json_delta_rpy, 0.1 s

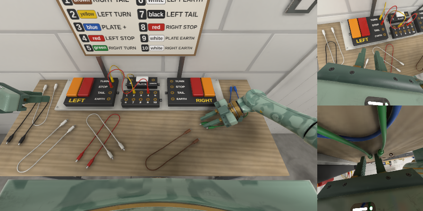R 397 -210 15, -16 80 -58, -98 -20 0, 26. L 391 396 215, 55 -25 -79, -42 -91 0, 26. Base. Head 0 57. Camera 107 0 605, 54 0 -84, 0 -100 0

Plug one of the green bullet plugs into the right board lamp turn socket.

{"right": {"position": {"x": 0.5, "y": -0.9, "z": -1.8}}}
